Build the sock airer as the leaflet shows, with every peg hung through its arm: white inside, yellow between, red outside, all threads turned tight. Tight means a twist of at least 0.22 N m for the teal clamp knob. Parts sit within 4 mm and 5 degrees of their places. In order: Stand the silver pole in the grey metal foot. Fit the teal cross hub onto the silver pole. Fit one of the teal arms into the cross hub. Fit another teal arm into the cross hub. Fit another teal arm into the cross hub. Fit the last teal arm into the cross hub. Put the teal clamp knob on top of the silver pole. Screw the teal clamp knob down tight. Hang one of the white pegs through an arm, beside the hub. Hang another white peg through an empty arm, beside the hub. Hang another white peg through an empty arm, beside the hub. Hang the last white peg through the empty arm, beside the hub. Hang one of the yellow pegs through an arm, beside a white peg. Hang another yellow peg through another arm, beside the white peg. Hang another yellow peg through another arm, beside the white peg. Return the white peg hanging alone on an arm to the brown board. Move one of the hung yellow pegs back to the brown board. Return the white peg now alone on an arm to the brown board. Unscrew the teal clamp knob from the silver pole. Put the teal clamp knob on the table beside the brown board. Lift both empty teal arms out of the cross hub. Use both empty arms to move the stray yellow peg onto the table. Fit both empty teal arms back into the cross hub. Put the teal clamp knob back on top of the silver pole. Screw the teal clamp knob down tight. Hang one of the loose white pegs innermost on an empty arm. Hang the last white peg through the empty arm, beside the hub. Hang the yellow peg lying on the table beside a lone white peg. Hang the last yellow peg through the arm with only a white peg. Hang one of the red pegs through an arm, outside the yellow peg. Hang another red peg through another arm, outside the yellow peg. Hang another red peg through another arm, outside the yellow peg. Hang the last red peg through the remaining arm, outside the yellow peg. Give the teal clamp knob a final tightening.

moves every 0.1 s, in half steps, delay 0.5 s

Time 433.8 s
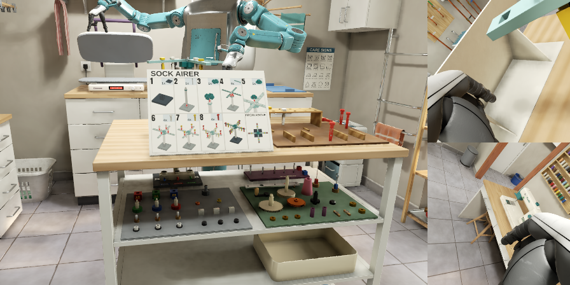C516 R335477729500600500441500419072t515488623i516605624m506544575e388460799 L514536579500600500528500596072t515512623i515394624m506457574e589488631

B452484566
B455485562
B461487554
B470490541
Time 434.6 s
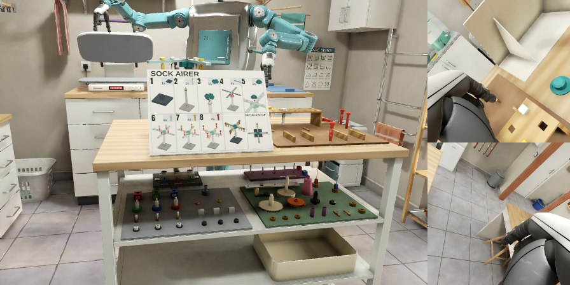C516 R347476713500600500465500406072t515488623i516605624m506544575e380460794 L560536617500600500501500600072t515512623i515394624m506457574e619488687

hold
hold
hold
hold
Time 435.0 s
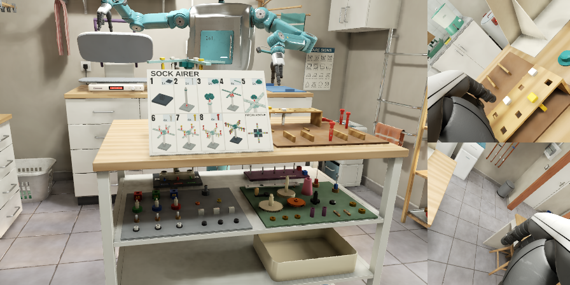C516 R352476709500600500473500404072t515488623i516605624m506544575e377460793 L572535632500600499493500600072t515512623i515394624m506457574e624488707

hold
R500506500e501512497 L500506500e498512501
R500520500e499534491 L500520500e495534503
R500538500e498558487 L500540500e492556506
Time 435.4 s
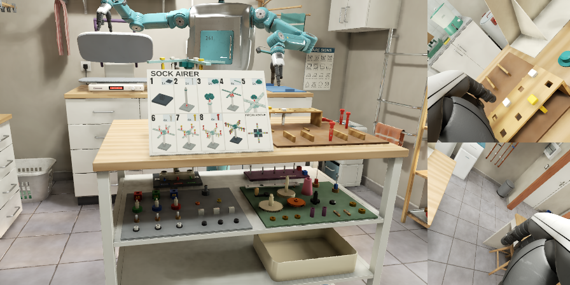C516 R352477709500600500473500404072t515488623i516605624m506544575e377460792 L572536631500600500493500600072t515512623i515394624m506457574e624488706

R499550498e500572486 L499550498e491566508
R499554498e502574484 L500554500e491566508
R500546500e501568483 L500546500e493560504
R501544502e499568481 L500544500e493560504
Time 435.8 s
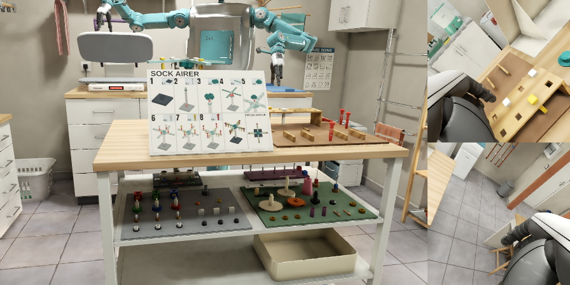C516 R352477708500600500473500404072t515488623i516605624m506544575e377461792 L572536631500600500493500600072t515512623i515394624m506457574e624489706

R500538500e499566481 L500538500e493560504
R502526499e498552479 L500526500e494554502
Re499530484 L500508500e494532502
R501500502 Le497512502
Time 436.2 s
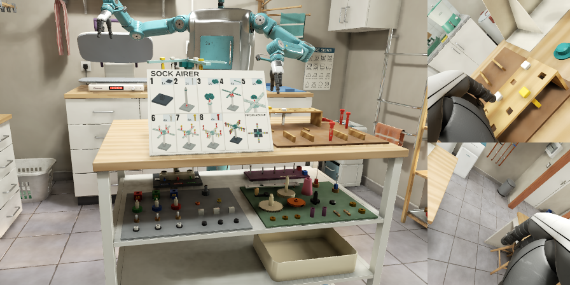C516 R351487708500600500473500404072t515488623i516605624m506544575e377475790 L572546631500600500493500600072t515512623i515394624m506457574e622501707

hold
hold
hold
R509502489503502491500t500501500i500499500 L488496501498494504500t500499500i500501500
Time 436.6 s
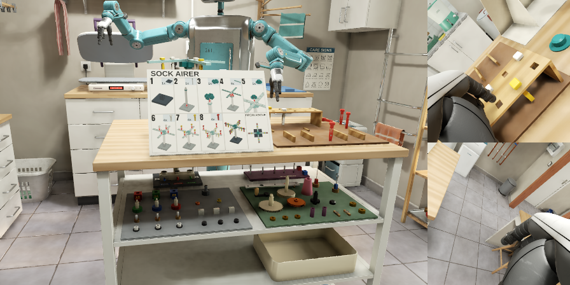C516 R351495708500600500473500404072t515488623i516605624m506544575e377488786 L572554631500600500493500600072t515512623i515394624m506457574e621514708

R523502480506504479500t500507501i499493501 L474488501497486509500t500493502i500507502
R537500468507506467500t500512501i499489501 L458478502493480514500t500488501i500512501
R545504460509508456500t500515501i500486501 L446474502489476519500t500485501i500516501
R550504457510514447500t500513500i500486500e503346508 L437470503488472525500i500512500e479522497
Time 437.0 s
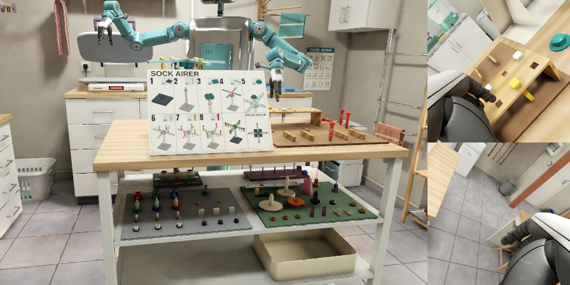C516 R352494709500600500473500404072t515488623i516605624m506544575e377489785 L572553631500600500493500600072t515512623i515394624m506457574e620515708

R554502454511520445500t500513500i500487500e511360483 L432464507486470529500t500490500i500512500e451542495
R566506441509524438500t500514500i500487500e510408457 L428458512482472534500t500488500i500512500
R570510436507528435500t500506500i500496500m500500499 L426456516478476539500t500488500i500511500
R577510439506532433500t500513499i501489499m500500497 L430452521475482546500t500490500i500505500
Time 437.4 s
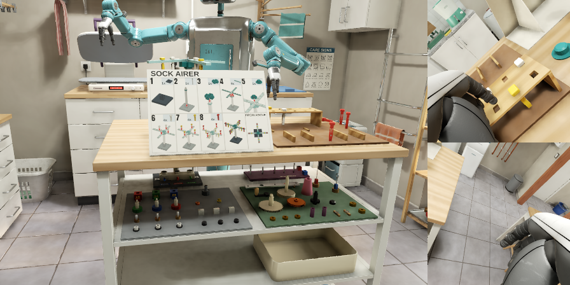C516 R357495705514599504471507404062t515494624i515599625m506544575e376482784 L567551631494600497484502599063t515506625i515401625m506457574e617518707

R589514443502538434500t500501500i500497500m500500499 L440452528474490551500t500501500i500502500
R599522450492546438500t500502500i500497500 L453454531473498554500t500496499i500507499m500500499
R608532459480550448500t500504500i500494500 L466456532473506554500t500499500i500502500m500500501
R608536471473544460500t501515497i502484497m500500497 L475462531477510549500t500496500i500503500m501500500
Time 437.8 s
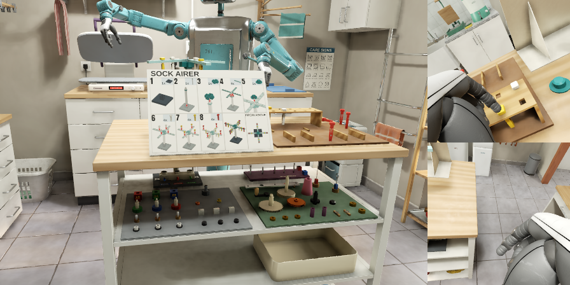C516 R370495695551586507467528410037t515511624i515582625m506544575e377455781 L552543632475595483463507593039t515492625i515418625m506457574e608527707

R593528481470532477500t500501500i500499500m500500501e506660549 L485472524483510540500t500499500i500498500m500500501e522504558
R572522485471526488500i499506501e515630533 L491480516490510531500e520498544
R557522491475524495500m500500502e517576529 L493484514492510527500e514498539
R557522495474522498500e514544522 L493484514491510526500
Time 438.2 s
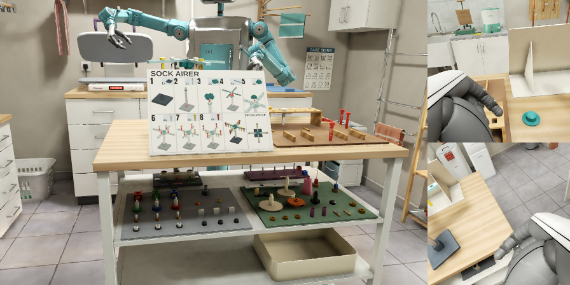C516 R389497682584554490461546420027t515517624i515575625m506544573e376457778 L538533636446576464453508588029t515485625i515425625m506457574e602535716

R556526501474518501500t500498500e521562520 L493486514491508526500
R557526503472516502500e541610518 L491486511492508524500
R555526499472518504500e565646512 L489486509494508523500
R555526497473518506500e585648505 L489486509494508523500
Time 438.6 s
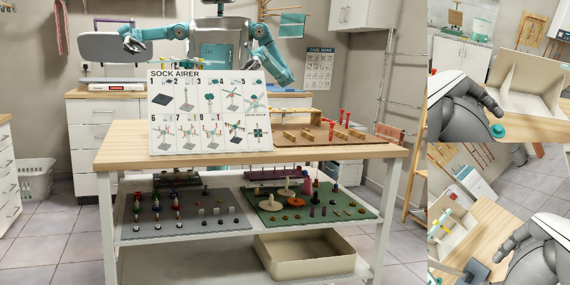C516 R408503677585532459449539424020t515522624i516570625m506544574e377484788 L533525641424552460457506590025t515482624i515426625m506457574e605537728

R565528490470520508500e615650495 L481484508493508526500
R579530478466520511500 L470478506491508530500
R575524464474516508500 L461484495493506526500
R558512457484510506500 L458490485497504517500
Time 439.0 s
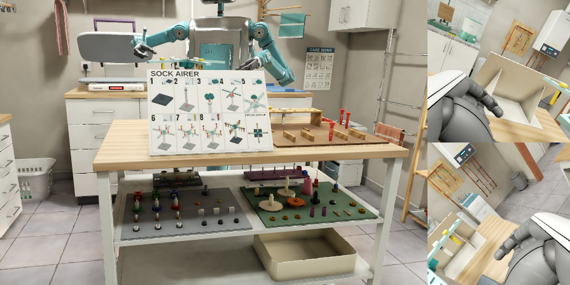C516 R419508676579523443438525425026t515519624i515575626m506544574e382499793 L531521644414535463461504592026t515482624i515425625m506457574e607537735

R535506459 L464494483
R522502471 L475496488
R510500486500500500500 L487500494
R504500495 L494500499
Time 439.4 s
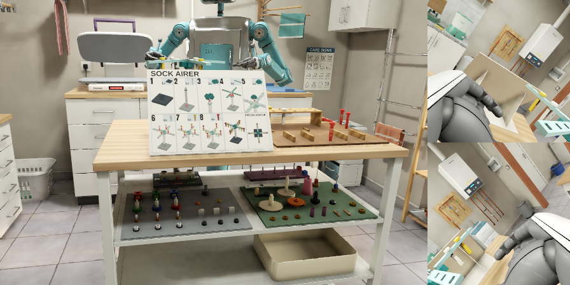C516 R433513673569512428427506431026t515518624i515575626m506544574e405531792 L527516646407516467466502594026t515482624i515425625m506457574e604538739

hold
hold
hold
hold
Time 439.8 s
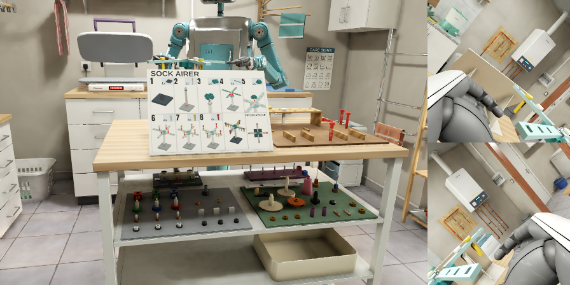C516 R442515665565509425424499435026t515518624i515575626m506544574e420542783 L520515643406508468468501595026t515482624i515425625m506457574e597542735

R507498486t500501500i500499500 L487498492t500499500i500499500
R514496471499500503500 L473496485499500498500t500495500i500503500m500500499
R517496464 L468496481t500499500i500501500m500499500
R517498467501500502500 L469498482t500496500i500503500m500500499
R515498473 L473498485t500502500i500499500m500500501
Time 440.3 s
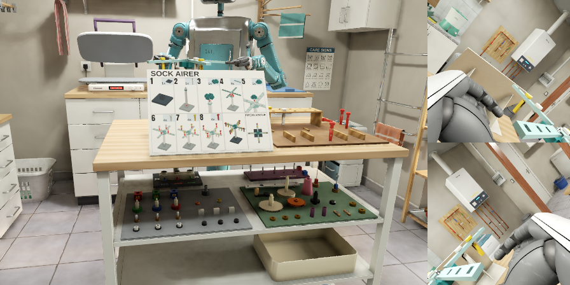C516 R442515664565509425424499435026t515518624i515575626m506544574e420542782 L519515643406509468468501595026t515482624i515425625m506457574e596542735

R513500479 L479498487t500501500
R507500488 L488500493
L496500498
hold
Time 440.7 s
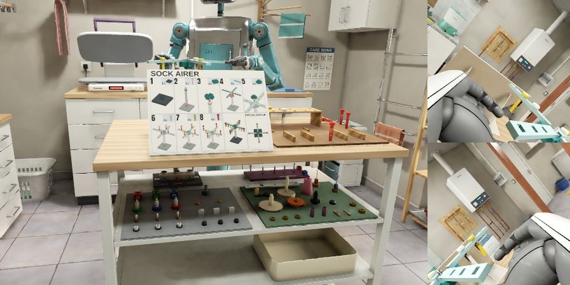C516 R445514659565509425424498434025t515519624i515574626m506544574e422543776 L515514641406509468468502595023t515479624i516426625m506456574e591544731

hold
hold
R501500497 L499500498
R502500496t500502500i500497500 L498502497t500497500i500501500
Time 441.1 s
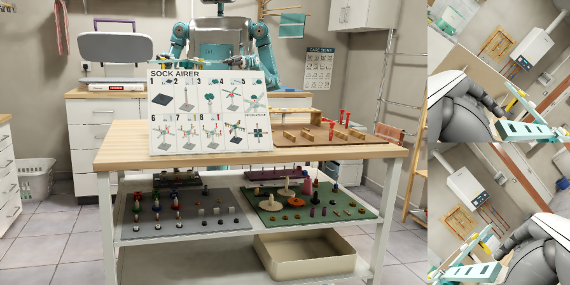C516 R447514655565510425424498435025t515519624i515574626m506544574e425544771 L510514638406509468468502595024t515480624i516426625m506457575e586545728

R502500496t500504500i500495500 Lt500495500i500504500
Rt500504500i500495500
Rt500504500i500494500 Lt500496500i500504500
Rt500503500i500494500 Lt500496500i500503500
Rt500503500i500494500 Li500504500
Rt500503500i500494500 Lt499496500i499503500
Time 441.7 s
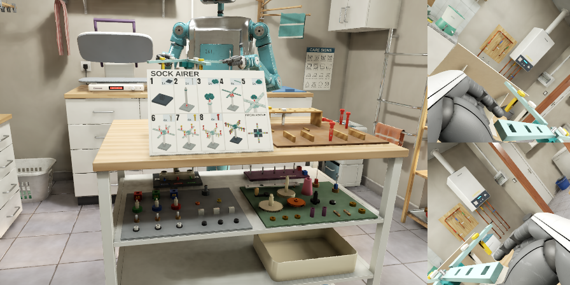C516 R448514655565510425424498435024t515519624i515574626m506544574e425544770 L510514638406509468468502595024t515480624i516426625m506457575e586545727

Rt499504500i500494500 Lt499496500i499504500
Rt500499500i500498499 Lt500496500i500504500
Rt500508498i501491497m500500499 Lt500496500i500504500
Rt502517495i503483493m500500497 Lt501496499i501504499m500500499
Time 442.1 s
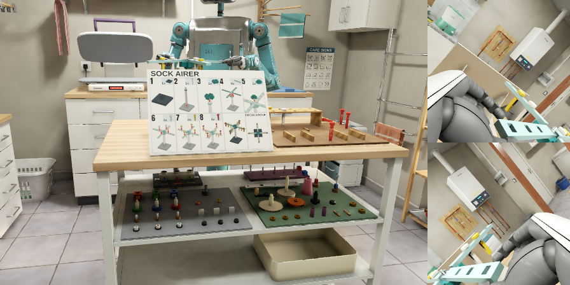C516 R448514654565510425424498435016t516524624i515567626m506544574e425544770 L510514638406509468468502595016t516475624i516430625m506457575e586545727

Rt502524492i504478491 Lt501487496i502512496m500500497
Rt502523493m500500497 Lt502479493i503520493
Rt502523493m500500497 Lt502478492i503521493m500500497
Rm500500497 Lt502478492i503521493m500500497
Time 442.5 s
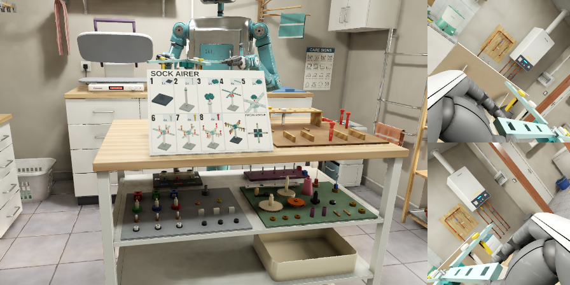C516 R448514654565510425424498435013t515525624i515562626m506544574e425544770 L510514638406509468468502595011t515471625i515433625m506457575e586545727

Rm500500497 Lm500500497
Li503522492m500500497
Rm500500497 Lm500500497
hold
